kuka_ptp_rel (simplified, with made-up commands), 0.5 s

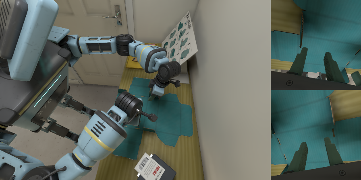R joints 122 7 -85 77 88 -82 64, 560 55 98, 9 20 -98, 11 -98 -20, 36. L joints 117 26 -78 64 98 -107 45, 588 191 91, -30 -12 -95, 10 -99 9, 36. Torso joints 341. Base. Camera 641 -152 668, -21 51 -83, 95 31 -5

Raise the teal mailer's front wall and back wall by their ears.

R: PTP_REL {A1 3.83, A2 6.98, A3 -6.09, A4 32.95, A5 -13.16, A6 -3.36, A7 26.90}
R: GRIP(40.0)
L: PTP_REL {A1 3.60, A2 -4.53, A3 -11.69, A4 -15.33, A5 5.91, A6 -4.95, A7 -10.60}
L: GRIP(40.0)
SET_torso({t1 1.2})
